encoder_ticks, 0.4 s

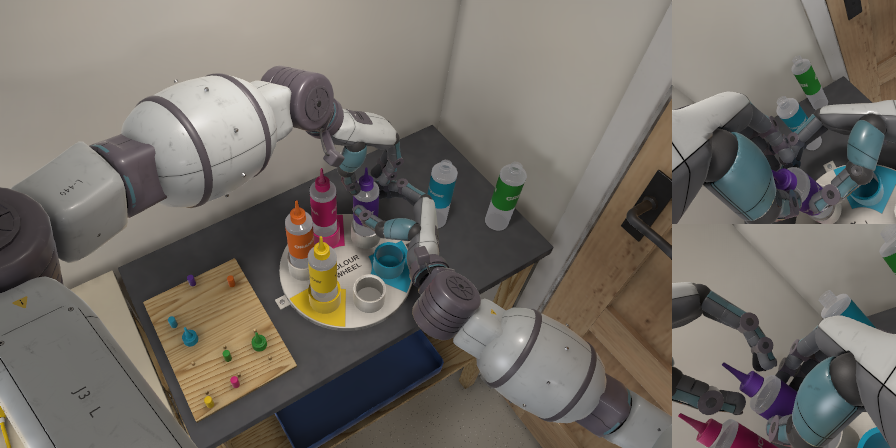R joints 39 19 -45 107 -37 -52 144, 755 44 937, 72 66 -20, 67 -74 0, 38, tips 21 29 153, 33 87 155, 9 87 154. L joints 116 38 -108 91 110 -42 -25, 763 52 992, -2 0 -100, -37 93 1, 34, tips 22 -31 153, 33 -85 154, 9 -85 155. Torso joints 494. Base. Camera 129 215 1757, 58 -10 -81, -18 -98 -1
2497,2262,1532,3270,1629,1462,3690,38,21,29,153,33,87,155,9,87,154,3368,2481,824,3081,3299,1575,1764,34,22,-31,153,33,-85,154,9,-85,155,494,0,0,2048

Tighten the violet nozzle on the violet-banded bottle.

2499,2262,1532,3271,1630,1460,3688,23,23,58,144,31,71,150,8,74,150,3461,2474,700,3178,2990,1669,2331,34,21,-31,153,33,-85,155,9,-85,155,493,0,0,2048
